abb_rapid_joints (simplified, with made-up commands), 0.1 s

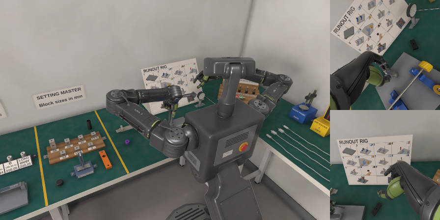R joints 104 75 -94 118 78 -48 80, 501 -228 201, 17 62 -76, 96 -27 0, 33, tips 15 14 124, 15 80 126, 6 43 74, -10 40 66, -21 39 59. L joints 101 26 -95 124 62 -77 82, 407 -1 109, -1 0 -100, -94 35 1, 22, tips 15 -28 124, 24 -66 125, 7 -65 125, -10 -40 66, -22 -39 60. Torso joints 369. Base. Camera -510 584 882, 71 -41 -57, -49 -87 2
T_ROB_R: MoveAbsJ [104.5,74.6,-93.6,118.5,77.9,-48.3,80.3], v10, fine, tool0;
T_ROB_R: g_MoveTo 32.6;
T_ROB_R: Set_thumb [14.8,13.8,124.1];
T_ROB_R: Set_index [15.2,79.5,125.6];
T_ROB_R: Set_middle [6.5,43.3,74.0];
T_ROB_R: Set_ring [-9.6,40.0,65.8];
T_ROB_R: Set_little [-21.0,38.6,59.1];
T_ROB_L: MoveAbsJ [101.4,26.5,-95.5,124.0,61.8,-76.8,82.4], v10, fine, tool0;
T_ROB_L: g_MoveTo 22.3;
T_ROB_L: Set_thumb [15.4,-28.0,124.4];
T_ROB_L: Set_index [24.1,-65.7,125.3];
T_ROB_L: Set_middle [6.6,-65.0,124.9];
T_ROB_L: Set_ring [-9.7,-40.4,66.0];
T_ROB_L: Set_little [-21.5,-38.6,59.7];
Set_torso [369.1];
Set_base [0.0,0.0,0.0];

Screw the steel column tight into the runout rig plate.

T_ROB_R: MoveAbsJ [104.7,74.5,-93.4,118.4,78.1,-48.5,80.3], v10, fine, tool0;
T_ROB_R: g_MoveTo 32.9;
T_ROB_R: Set_thumb [14.7,13.9,124.1];
T_ROB_R: Set_index [15.2,79.9,125.5];
T_ROB_R: Set_middle [6.5,43.3,74.1];
T_ROB_R: Set_ring [-9.7,39.9,65.8];
T_ROB_R: Set_little [-20.7,38.6,59.1];
T_ROB_L: MoveAbsJ [102.7,19.8,-95.9,121.9,63.1,-89.6,101.9], v300, fine, tool0;
T_ROB_L: g_MoveTo 22.6;
T_ROB_L: Set_thumb [15.4,-27.9,124.4];
T_ROB_L: Set_index [24.1,-65.9,125.4];
T_ROB_L: Set_middle [6.4,-65.6,125.1];
T_ROB_L: Set_ring [-9.7,-40.4,66.1];
T_ROB_L: Set_little [-21.3,-38.6,59.8];
Set_torso [367.4];
